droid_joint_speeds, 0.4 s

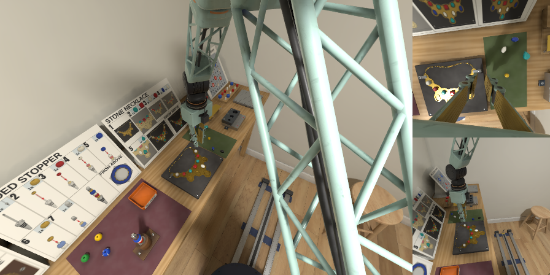R joints -51 41 108 2 32 -26, 493 575 74, -2 0 -100, 97 -24 -2, 25. Torso joints 143. Camera 46 251 730, 56 34 -75, 52 -85 0

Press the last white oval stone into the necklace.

[0.04, 0.21, -0.52, 0.01, 0.31, 0.39, 0.86, 0.000]
